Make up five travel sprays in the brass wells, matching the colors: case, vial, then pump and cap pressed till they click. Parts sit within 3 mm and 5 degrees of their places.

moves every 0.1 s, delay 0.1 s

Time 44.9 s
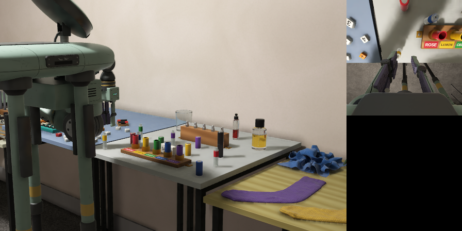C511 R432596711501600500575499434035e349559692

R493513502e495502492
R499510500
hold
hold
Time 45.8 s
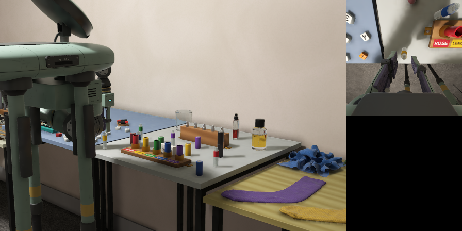C511 R429603711500600500575500434035e344561685

R500518500
R500510500
R500503500
hold
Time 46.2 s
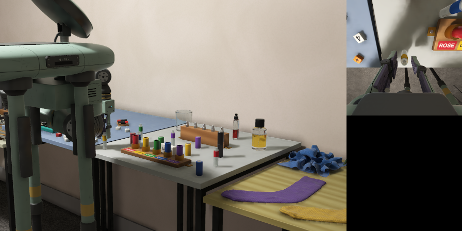C511 R429609712500600500575500434035e344564686

hold
hold
R500500500500500500465
hold
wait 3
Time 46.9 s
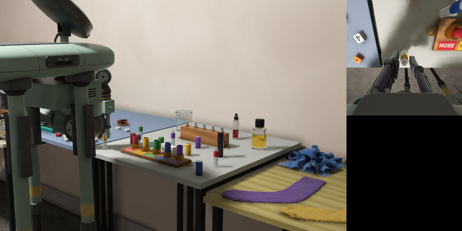C511 R429609712500600500575500434021e343564686

hold
hold
hold
R501494500
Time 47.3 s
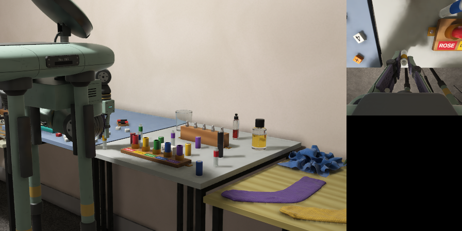C511 R429609712500600500575500434016e343564686

R502485499
R509476496e508481504
R521470491e517471511
R533468486e526466519
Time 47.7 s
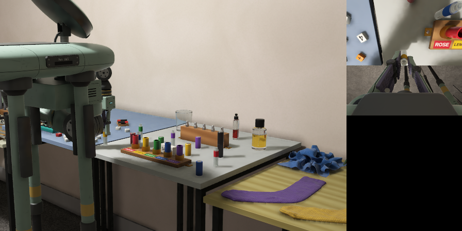C511 R430603711500600500575500434016e345560687

R542472483
R547478480e541480538
R549482479e547493547
R549485479e550487538
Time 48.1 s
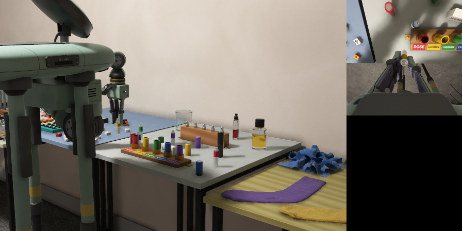C511 R447591704499600501575501434016e359547698

R548487480e552484530
R544492481e552497532
R537501485e546507529
R524508491e529507518
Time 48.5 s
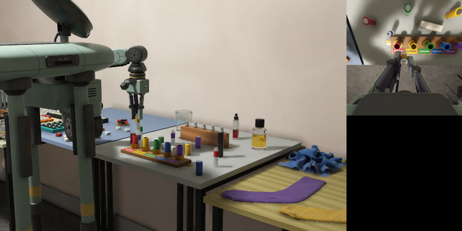C511 R468585695499600501575501434016e382543714

R511511496e512504508
R502509499
R499505500
hold
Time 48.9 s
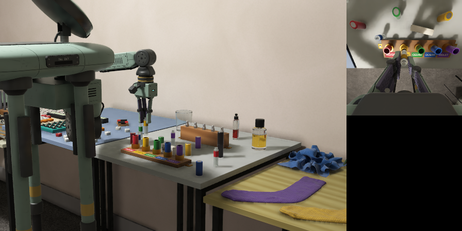C511 R474589693500600500575500434016e390545719

R500500500
hold
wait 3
R500502500
R500504500
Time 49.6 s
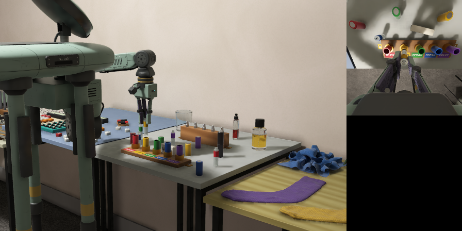C511 R474589693500600500575500434016e390545719

R500506500
R500507500
hold
hold
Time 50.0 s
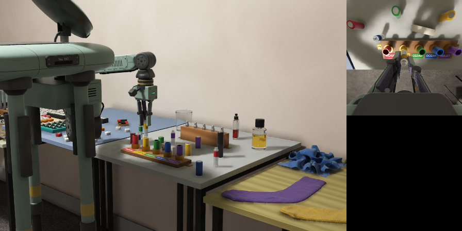C511 R474592693500600500575500434016e389546719

R500500500
hold
R500502500
R500507500
R500514500
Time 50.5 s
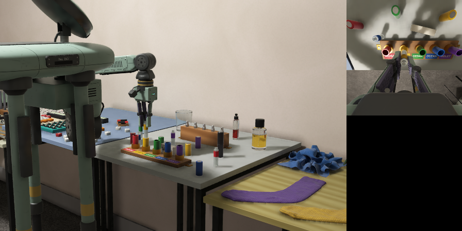C511 R474593693500600500575500434016e389546719

R500520500
R500523500
R500520500
R500514500e498503500
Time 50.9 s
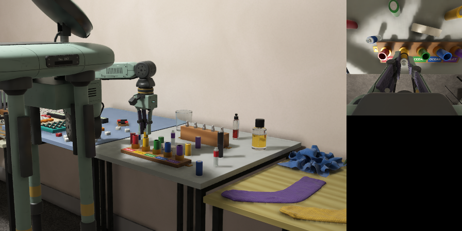C511 R474601693500600500575500434016e389550721

R500506500
hold
hold
hold
R499500500500500500518
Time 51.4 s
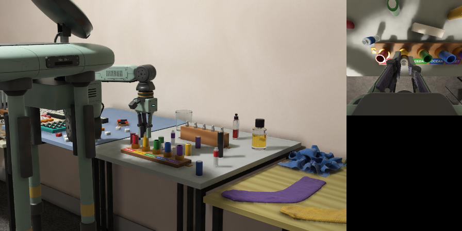C511 R474604693500600500575500434016e389550721

hold
R500500500
hold
hold
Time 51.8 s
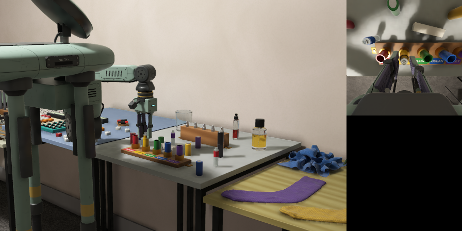C511 R474604693500600500575500434031e389550721

hold
R500495500
R500485500
R499479505
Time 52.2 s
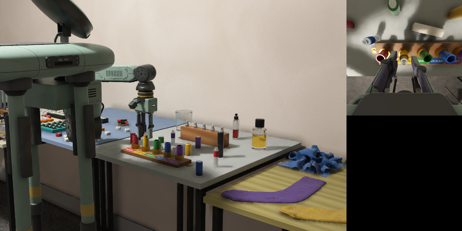C511 R474603693500600500575500434034e389550721

R498479515
R496483529
R493488543
R491494552e487511499
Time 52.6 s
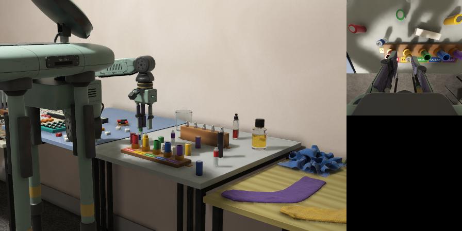C511 R473594699500600500575500434034e387550720

R491497556e489511500
R491499558e493511501
R492501557e496510502
R492502556
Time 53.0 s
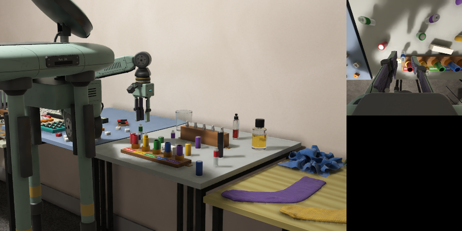C511 R469593723500600499575499434034e382555720

R492503556
R492507552e502502502
R493511547e501493498
R495514534e502495499
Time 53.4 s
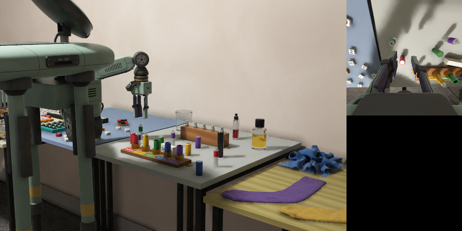C511 R466594746500600499575499434034e382559721

R498515516
R500512505
R500506501
hold
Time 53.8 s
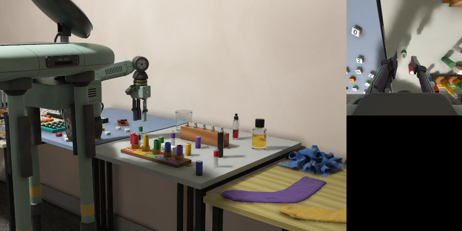C511 R464600755500600500575500434034e383559722

hold
hold
hold
R500509500
R499518500
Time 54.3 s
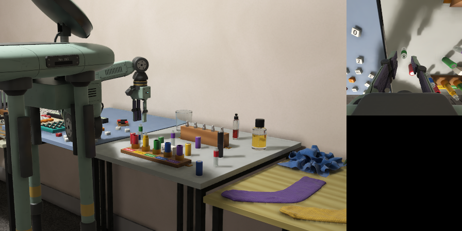C511 R464600755500600500575500434034e382559721

R499521500
R500517500
R500510500
hold
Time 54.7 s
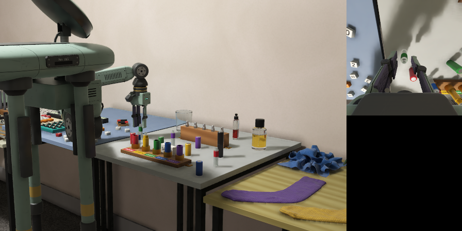C511 R464608755500600500575500434034e381563722

hold
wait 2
R501500500500500500466
hold
R500500500
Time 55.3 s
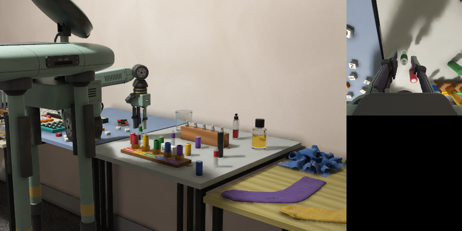C511 R464609755500600500575500434032e381563722

hold
hold
hold
hold
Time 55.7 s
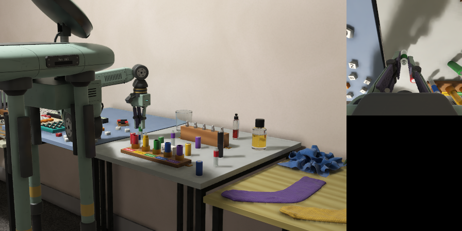C511 R464609755500600500575500434017e381563722

hold
R501496498
R501488496
R504481486
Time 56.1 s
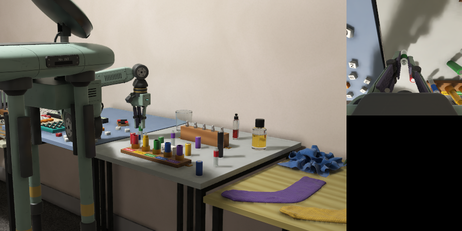C511 R464608755500600500575500434016e381563722

R509478470
R513479458
R514481452
R515483449
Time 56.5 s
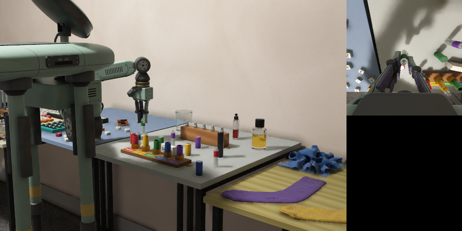C511 R468599741500600501575501434016e382557721

R515484448e509482497
R515485449e511481497
R515486448e514481497
R516487447e518484499
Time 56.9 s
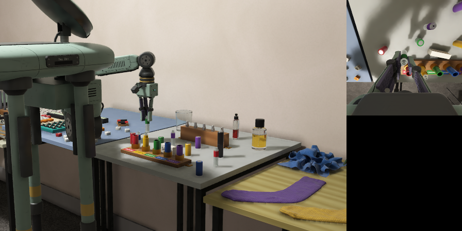C511 R475592719500600501575501434016e385550719

R516487447e524494507
R515488449e527495508
R515490448e532495508
R514495452e533498508
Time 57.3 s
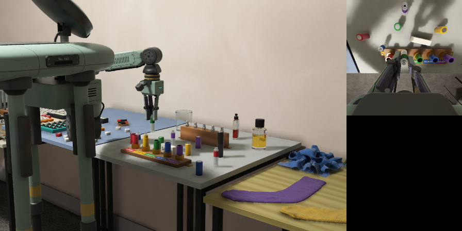C511 R481587697500600501575501434016e395545721

R512501461e529500507
R508506475e523506507
R503510489e514514509
R501510497e506514508
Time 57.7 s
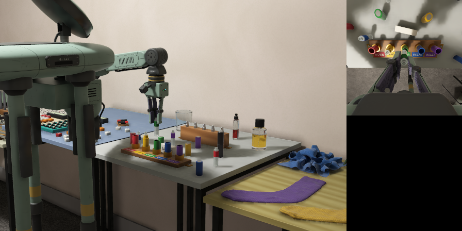C511 R486587683500600501575501434016e407544724

hold
hold
hold
hold
hold
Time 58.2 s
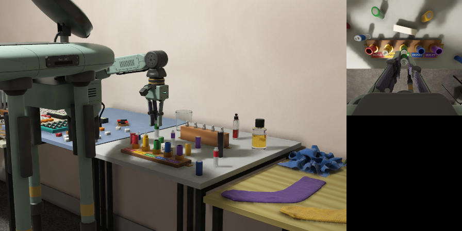C511 R486589682500600500575500434016e409548725

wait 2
R500502500
R500504500
R500506500
R500507500
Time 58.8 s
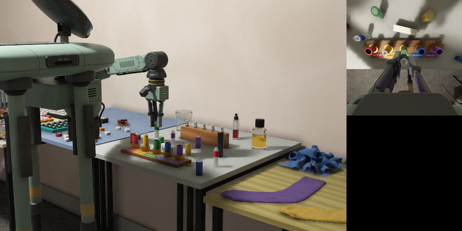C511 R486591682500600500575500434016e409548726

hold
hold
hold
R500507500
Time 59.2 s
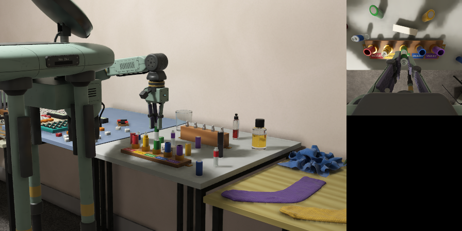C511 R486592682500600500575500434016e409549726

R500515500
R500521500
R500523500
R500519500
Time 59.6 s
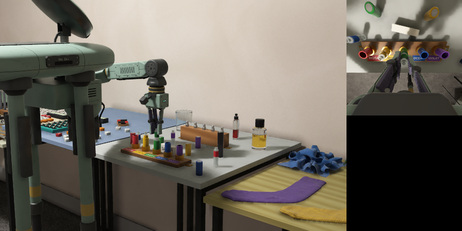C511 R486599682500600500575500434016e409551727

R500513500
R500507500
R500502500
hold
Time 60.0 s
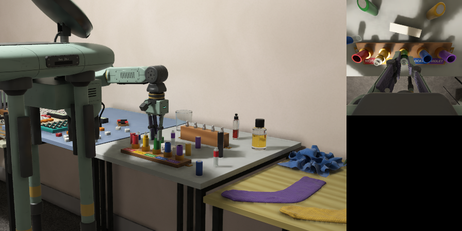C511 R486604682500600500575500434016e409554728

hold
R500500500500500500518
hold
hold
hold
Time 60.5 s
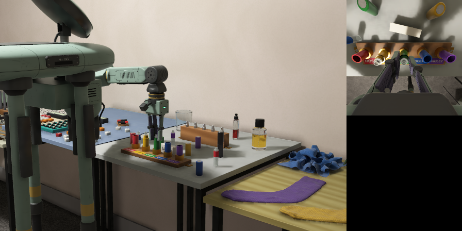C511 R486604682500600500575500434025e409554728

hold
hold
R500495500
R500487500
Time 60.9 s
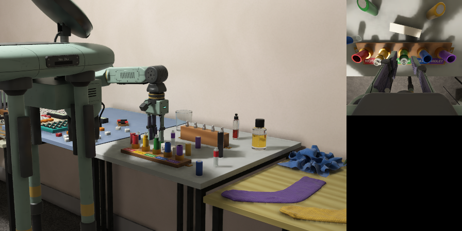C511 R486604682500600500575500434034e409554728

R501480504
R504478510
R509481521e500495498
R514488534
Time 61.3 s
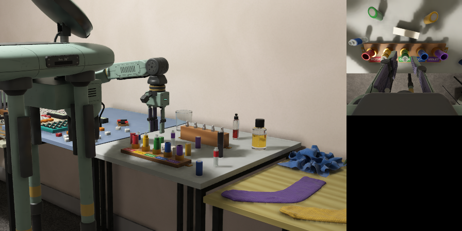C511 R487595686500600500575500434034e409552727

R517493544
R519497549
R519501548
R520503548
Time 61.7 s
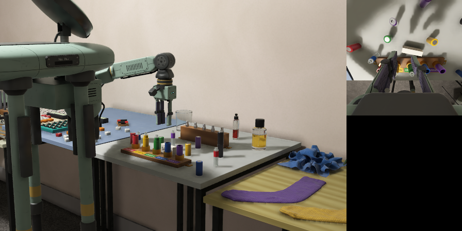C511 R494592704500600499575500434034e410554728

R518508545e509506503
R515513538
R510515525
R505515510
